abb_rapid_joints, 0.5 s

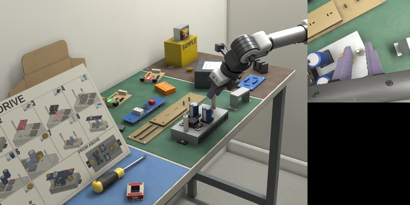R joints 55 101 -82 137 -110 79 78, 674 101 90, 55 8 -83, 15 -99 0, 22. Torso joints 615. Base. Camera -306 831 697, 79 -41 -46, -49 -87 -7
MoveAbsJ [55.0,100.5,-82.2,137.3,-110.4,79.3,78.2], vmax, fine, tool0;
g_MoveTo 22.4;
Set_torso [614.7];
Set_base [0.0,0.0,0.0];

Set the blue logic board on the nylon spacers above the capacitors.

MoveAbsJ [49.2,105.5,-74.9,132.4,-101.8,83.2,78.9], vmax, fine, tool0;
